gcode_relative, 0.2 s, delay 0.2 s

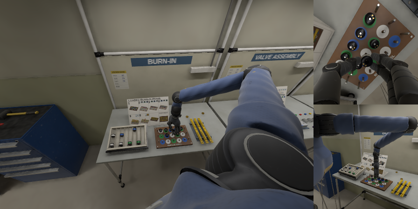R 509 -525 93, -1 1 -100, -100 -4 1, 23, tips 0 -23 176, 15 23 178, -15 22 178. Base. Camera 123 -61 893, 62 -45 -64, -59 -81 0

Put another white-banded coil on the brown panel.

G91 G1 X1.4 Y0.6 Z-10.2 A0.0 B0.0 C0.0 S9.1
